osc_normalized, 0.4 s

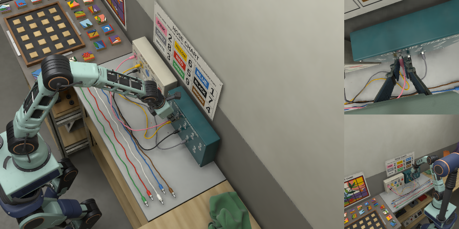R 599 -169 142, 42 -4 -91, -9 -100 0, 14. Base. Camera -12 -875 1543, 37 42 -83, 81 -58 6

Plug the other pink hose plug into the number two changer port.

[0.050, -0.007, 0.007, 0.000, -0.012, 0.002, 1.00, 0.000, 0.000, 0.000]
